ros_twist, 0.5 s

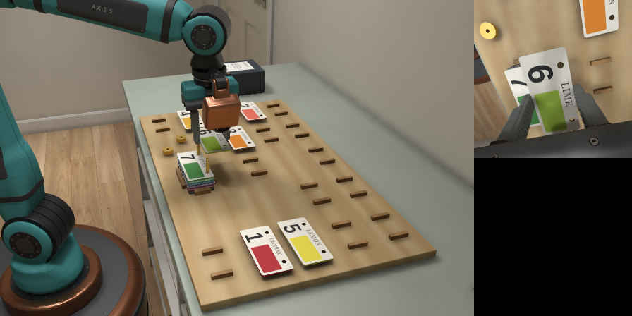R 511 -6 105, 0 0 -100, 92 39 0, 54. Camera 665 -916 565, -9 87 -49, 99 11 0

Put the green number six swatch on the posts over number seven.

twist: {linear: {x: -0.038, y: -0.043, z: -0.002}, angular: {x: 0.00, y: 0.00, z: 0.00}}
gripper: {position: 0.044}
